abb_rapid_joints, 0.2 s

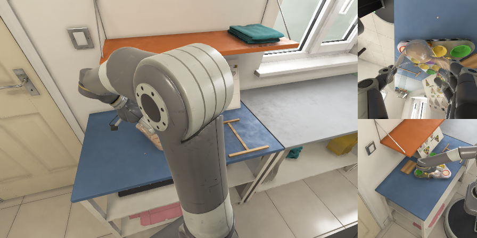R joints -7 10 7 107 -63 102 -12, 477 -49 940, -16 -56 -81, 98 -1 -19, 106, tips 0 -64 176, 30 60 178, 0 66 178, -30 58 178. Torso joints 543. Base. Head -31 42. Camera 12 113 1419, 63 -38 -67, -52 -86 0
MoveAbsJ [-6.9,9.7,6.5,106.6,-63.1,101.7,-12.0], vmax, fine, tool0;
g_MoveTo 106.3;
Set_thumb [0.0,-64.1,175.5];
Set_index [30.3,60.1,178.0];
Set_middle [0.0,65.5,178.2];
Set_ring [-30.3,58.1,178.1];
Set_torso [543.2];
Set_base [0.0,0.0,0.0];
Set_head [-31.1,42.2];

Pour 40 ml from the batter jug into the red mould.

MoveAbsJ [-7.1,13.3,7.4,101.7,-60.8,97.4,-13.4], vmax, fine, tool0;
g_MoveTo 91.5;
Set_thumb [0.0,-33.4,173.8];
Set_index [30.3,40.4,177.1];
Set_middle [0.0,46.4,178.2];
Set_ring [-30.3,39.5,177.1];
Set_head [-31.0,42.2];
